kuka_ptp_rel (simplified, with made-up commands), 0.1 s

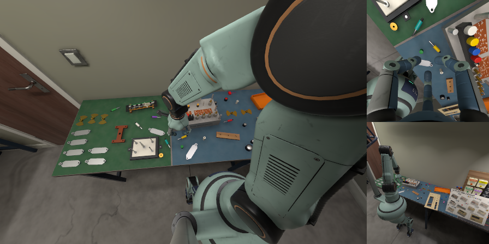R joints -33 15 128 -4 35 93, 306 203 152, -1 -1 -100, 56 -83 0, 33, tips 0 -25 146, 21 13 147, -21 12 147. Torso joints 318. Base. Head -5 60. Camera 35 204 713, 50 -4 -87, -9 -100 0

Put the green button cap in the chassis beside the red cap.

PTP_REL {A1 -0.05, A2 -0.12, A3 0.14, A4 -0.03, A5 -0.06, A6 0.07}
GRIP(32.8)
SET_base({forward 0.4, left -14.7, turn_left 0.05})
